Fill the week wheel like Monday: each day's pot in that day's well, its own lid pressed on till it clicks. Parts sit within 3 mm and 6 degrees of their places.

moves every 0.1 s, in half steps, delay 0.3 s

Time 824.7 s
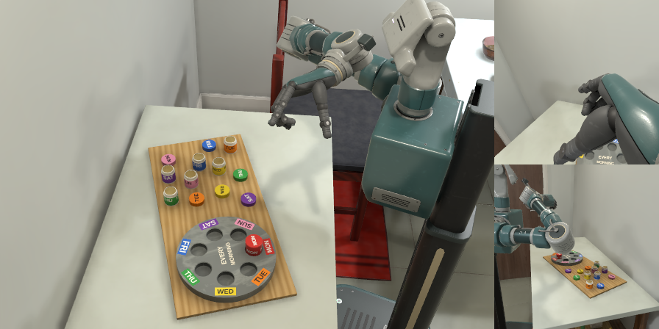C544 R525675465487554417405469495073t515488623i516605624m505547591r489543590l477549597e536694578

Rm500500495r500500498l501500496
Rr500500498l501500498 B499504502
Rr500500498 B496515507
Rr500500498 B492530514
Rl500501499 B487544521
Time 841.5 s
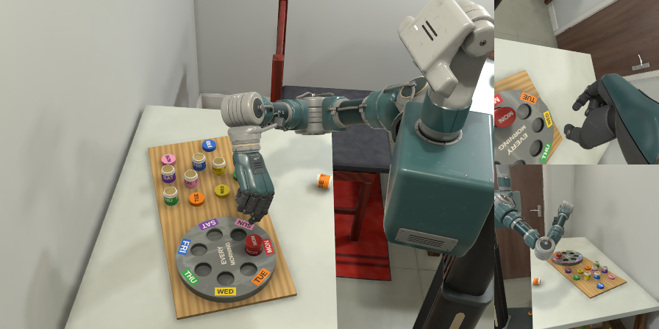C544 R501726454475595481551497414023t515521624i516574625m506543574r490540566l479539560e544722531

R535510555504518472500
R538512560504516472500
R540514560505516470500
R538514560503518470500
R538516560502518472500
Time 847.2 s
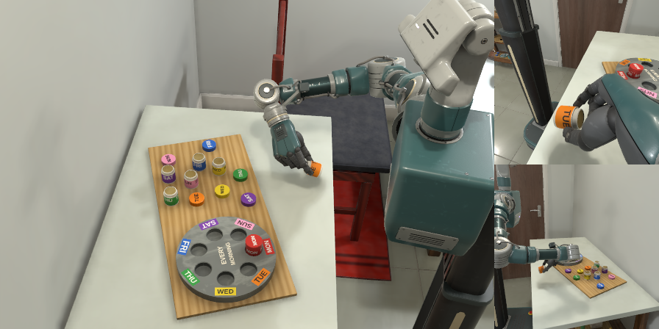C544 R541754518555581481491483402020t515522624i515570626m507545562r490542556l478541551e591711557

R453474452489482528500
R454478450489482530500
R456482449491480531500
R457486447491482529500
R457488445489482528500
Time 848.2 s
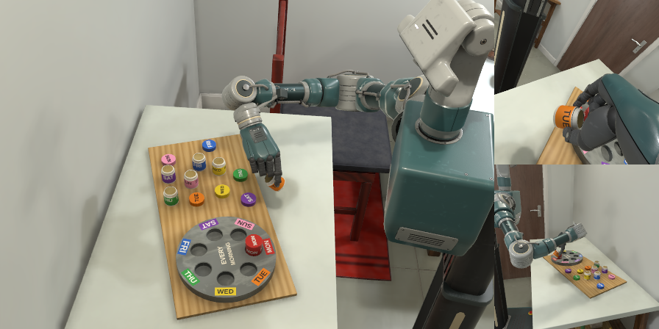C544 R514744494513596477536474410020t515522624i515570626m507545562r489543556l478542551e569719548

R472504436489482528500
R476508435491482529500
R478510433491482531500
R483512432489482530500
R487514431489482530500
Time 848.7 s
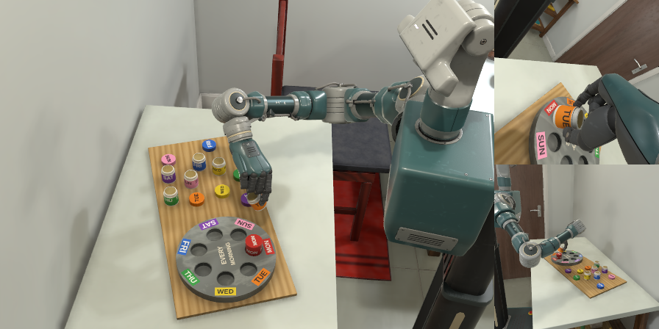C544 R505744478493595469556478420020t515522624i515570626m507545562r489543556l478542551e560724540

R493516431491482529500e490530465
R499516432491482529500
R504516437490482526500
R508516446490484524500
R509514459494488519500
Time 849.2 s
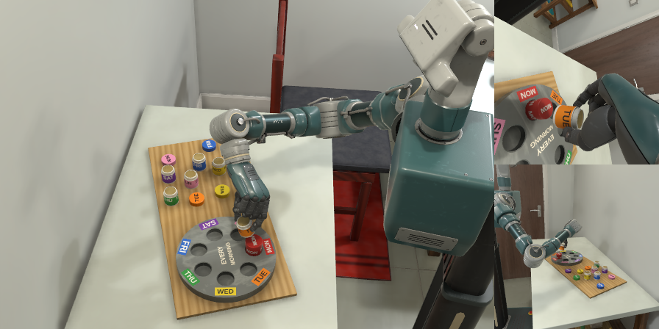C544 R500748458472586458574491433020t515522624i515571626m507545562r489543556l478542551e557731532

R509510471497492514500t502508498
R506506483498496508500
hold
hold
hold
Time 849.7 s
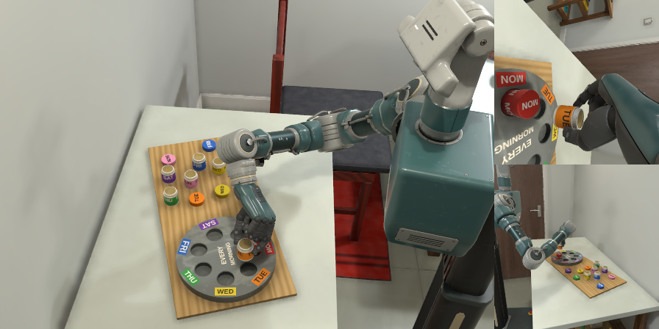C544 R501751449464579451581500441020t516523624i515571626m507545562r489543556l478542551e558735528

hold
R507520497
R511540496
R509548498
R502544498t499508499
R500538498
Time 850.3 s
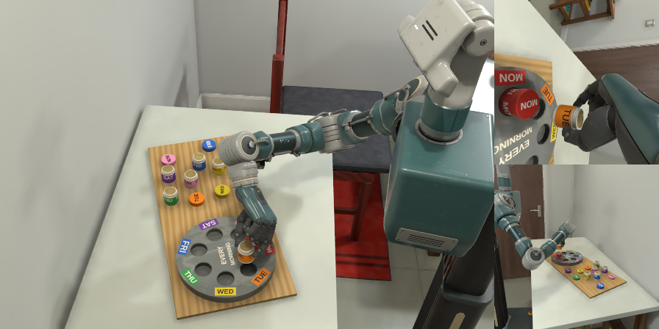C544 R502754449464579451581500441020t517523624i515571626m507545562r489543556l478542551e560736528

R501530496
R500522498
R502516498500500500500t500506499i500494499
R500514498t501502500i500498500
R497510495t500499500i501500500
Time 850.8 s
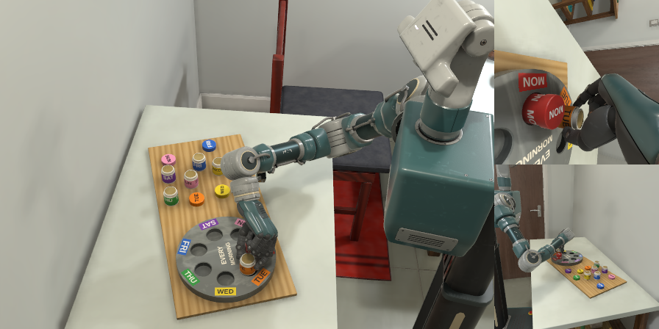C544 R502764449464579451581500441020t515523624i515571626m507545562r489543556l478542551e563738528

Rt501498500i501501500
Rt500498500i500501500
Rt500497500i499502500
Rt500493500i500508500m500499505r500498504l501498502
Rt500493500i500507500m500499506r500499503l501497503
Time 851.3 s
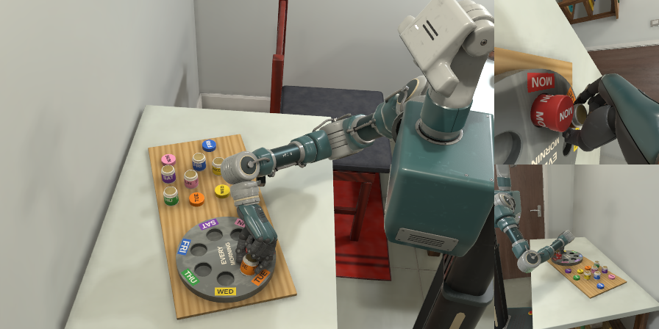C544 R502766448464579451581500441022t516521624i516572626m507545562r489543556l478542551e563738527

Rm500500506r500498507l501498505
Rm500500506r500499504
R504498499502502498500m500500506r500500504
R506496501508504494500r500500502l500500502
R507496504512504492500r500500502
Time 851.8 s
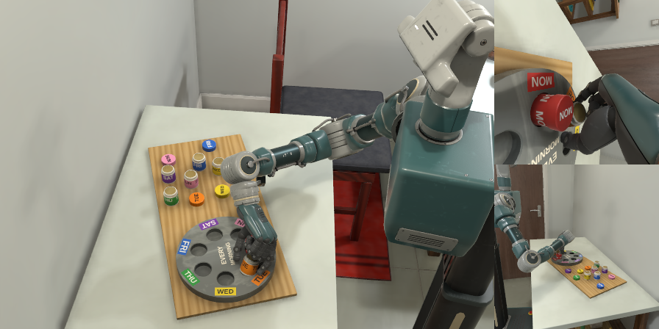C544 R502766449464579451581500441033t516514624i515580626m507544569r490541561l479539555e563738527

R508496502512504492500r500500502l500500502
R506496501
R502498498502502498500r500499501l501500501
hold
Rr500499501
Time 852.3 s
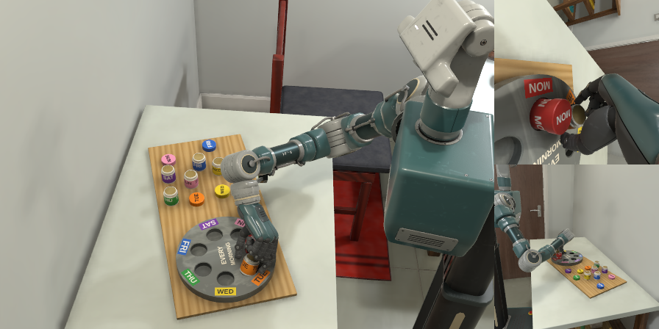C544 R504766450467584458579500439033t516513624i515580626m507544574r490541565l478539558e561737528

Rt500506500i500494500
Rt500511500i500488500
Rt500512500i500487500
Rt500510500i500493499
Rt499500500
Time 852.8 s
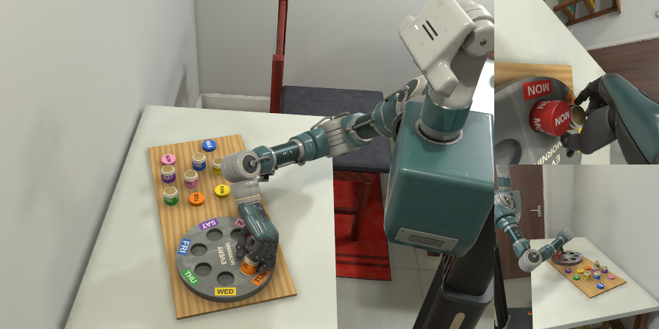C544 R504765450467584458579500438025t516518624i515574626m507544574r490540566l479539559e562737528

Rt500504499i501491498m500500499r500500498l500500499
Rt500507498i501489498m500500497r500500497l500500497
Rl501500497
Rt501510498i501490498m500500497r500500497
Rm500500497r500500497l501501498
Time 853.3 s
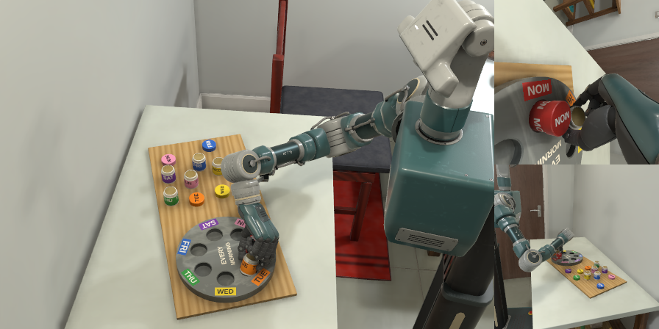C544 R504765450467584458579500438020t515521625i515569626m507544573r490540565l479539558e562737528

Rm500500497l501500498
Rt500509498m500500497r500500497l500500498
Rm500500497l500500498
Rm500500497r500501497l500501498
hold
R500494498505500495500m500500497r500501498l500501499
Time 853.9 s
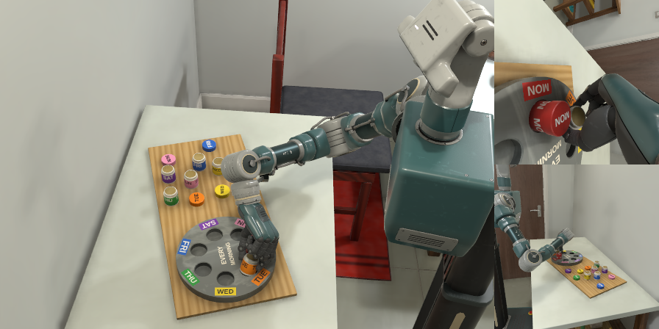C544 R504765450467584458579500438020t515521624i515569626m507544567r490540560l479539554e562737528

R497486495514500491500
R496480491522500486500
R496478491525500481500m500501499r500501499l500501499
R496480489527500480500
R496486491527500480500
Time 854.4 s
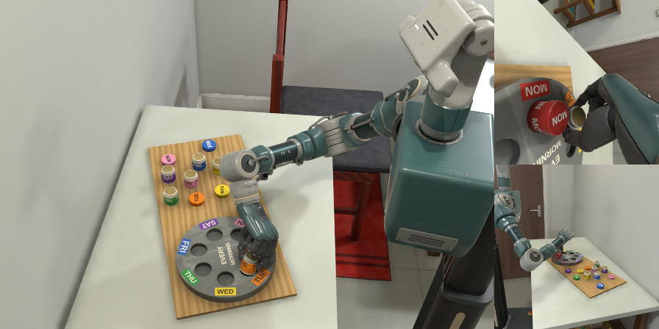C544 R503764450471588463579501438020t515521624i515569626m507544563r490541557l478541552e556735526

R496490489527500482500r499501499
R496494489524500483500e451472481
R498498491517500488500e463472490
Re482482498
hold
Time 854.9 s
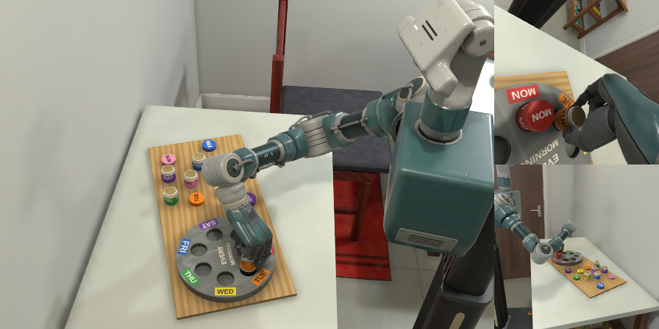C544 R502761448488598485579500439021t515521624i515569626m507545562r490542556l478542551e542729520

hold
R500498498
R501502496
R501506494
R503510495
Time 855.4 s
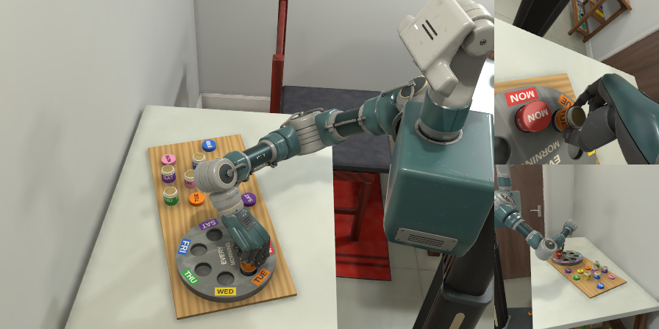C544 R502761448492599490579500439021t515521624i515569626m507545562r489542556l478542551e540727520

R503512497
R500512498
R500514498
R500514498
R502514498
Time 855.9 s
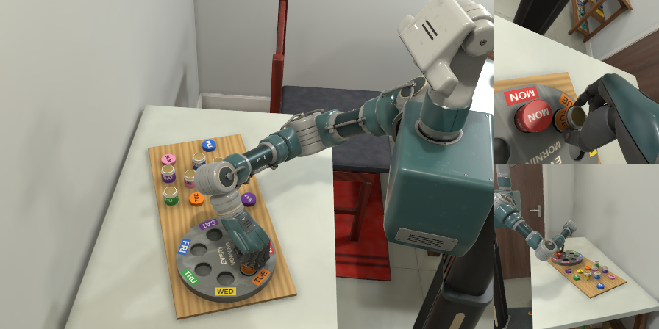C544 R502763447492599490579500439021t515521624i515569626m507545562r489542556l478542551e540728519

R500510498t500504499i500495499
R500508498t500499500i500499500
Ri500501500
Rt500499500i500502500
Rt500499500i500503500
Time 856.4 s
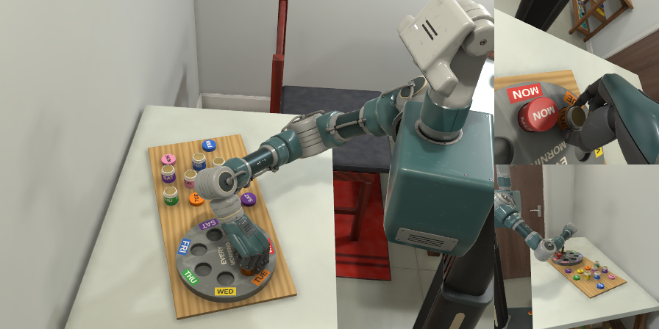C544 R502766447492599490579500439022t515520624i514569626m507545562r489542556l478542551e541729519

Rt500498500i500503500
Rt500492500i500509500m500499504r500500503l500499503
Rt500493500m500499506r500499504
Rt500496500m500500507r501497504l501498506
Rt500501500m499500506r500499505
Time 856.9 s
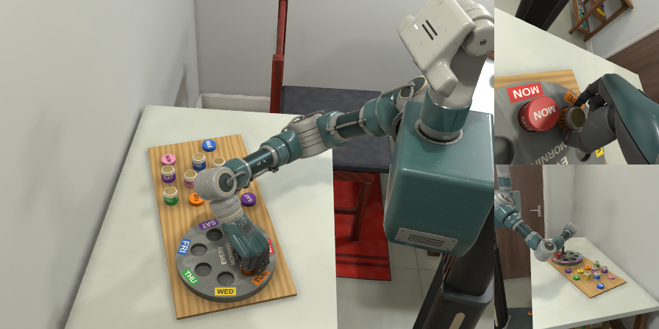C544 R502766447492599490579500439028t515516624i515575626m507545563r490542557l478541552e541729519

R502492498500502500500t500501500m499500505r500500504l500500503
R502478498500504500500m500499504r500501503l500500502
R500464508502508502500r500500502
R497454524502514502500m500500501r500500502
R492454543499522504500l501500501
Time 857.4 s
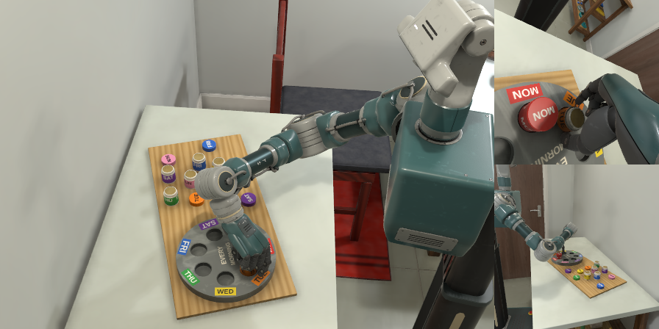C544 R502765448492599490578500438034t515513624i514580626m506544573r490541564l478540558e541728520

R489462559499530506500
R486476569498536508500
R485486573498538508500
R485492576499538506500
R485496576499538506500
